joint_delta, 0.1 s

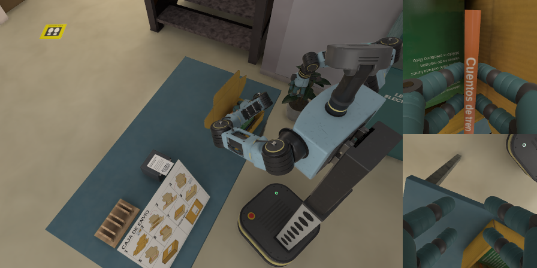R joints 53 85 -74 133 68 -73 -84, 352 -301 980, 11 0 -99, -70 71 -7, 28, tips 19 -22 131, 19 22 131, -19 22 131, -19 -21 131. L joints 63 8 -98 90 28 -85 -77, 479 -21 916, 55 12 -83, 81 17 56, 5, tips 18 10 130, 19 -10 130, -19 -11 130, -19 10 130. Torso joints 815. Base. Camera -119 676 2121, 43 -32 -84, -64 -77 -4

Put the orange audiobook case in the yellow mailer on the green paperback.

R500500500500500500500501t500500499i500500500m500500500r500500500 L485495488490484510512495t500488495i500521488m500521490r500481490 B500500500
